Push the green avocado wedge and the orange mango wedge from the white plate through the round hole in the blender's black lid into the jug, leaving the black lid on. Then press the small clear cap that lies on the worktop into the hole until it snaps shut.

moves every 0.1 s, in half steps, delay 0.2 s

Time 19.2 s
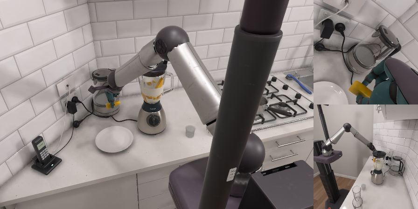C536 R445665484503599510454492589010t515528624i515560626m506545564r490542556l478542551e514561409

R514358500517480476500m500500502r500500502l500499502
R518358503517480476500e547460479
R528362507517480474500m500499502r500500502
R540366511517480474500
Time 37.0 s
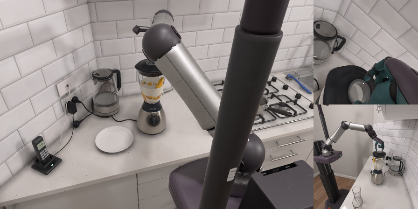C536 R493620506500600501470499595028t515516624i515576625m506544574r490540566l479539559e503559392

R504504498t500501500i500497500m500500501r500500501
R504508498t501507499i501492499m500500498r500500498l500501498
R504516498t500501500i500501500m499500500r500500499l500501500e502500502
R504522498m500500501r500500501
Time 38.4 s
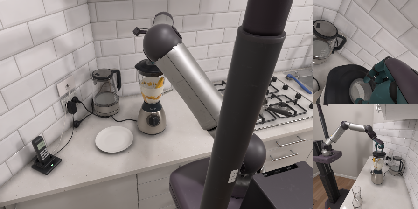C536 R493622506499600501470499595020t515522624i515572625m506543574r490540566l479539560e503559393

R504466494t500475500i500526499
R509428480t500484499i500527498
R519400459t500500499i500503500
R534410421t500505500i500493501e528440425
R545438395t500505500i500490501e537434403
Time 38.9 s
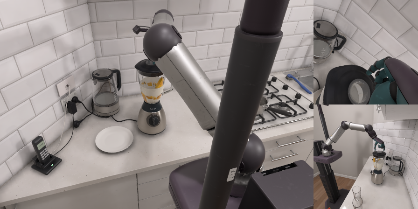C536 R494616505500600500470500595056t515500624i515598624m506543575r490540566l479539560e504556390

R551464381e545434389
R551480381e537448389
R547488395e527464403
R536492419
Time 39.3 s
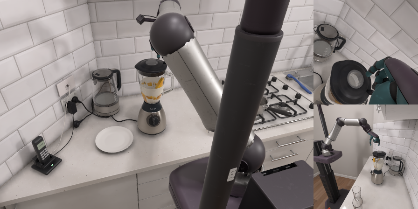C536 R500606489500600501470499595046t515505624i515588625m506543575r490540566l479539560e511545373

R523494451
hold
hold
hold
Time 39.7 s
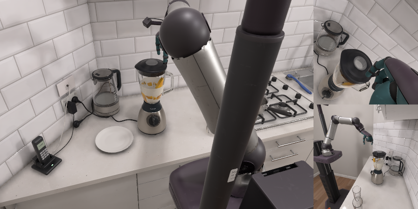C536 R505604476499600500470499595045t515505624i515588625m506543575r490540566l479539560e514542363

hold
hold
hold
hold
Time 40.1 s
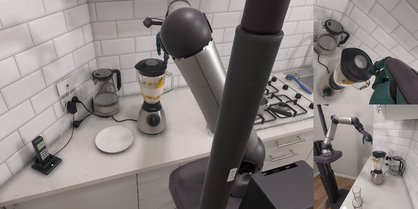C536 R506604476500600500470500595045t515505624i515588625m506543575r490540566l479539560e514542363

hold
hold
hold
hold
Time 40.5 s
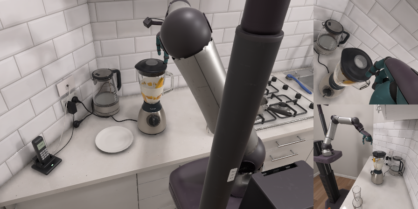C536 R506604476500600500470500595045t515505624i515588625m506543575r490540566l479539560e514542363

hold
hold
hold
hold
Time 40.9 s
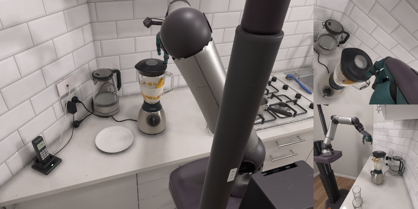C536 R506604476500600500470500595045t515505624i515588625m506543575r490540566l479539560e514542363

done
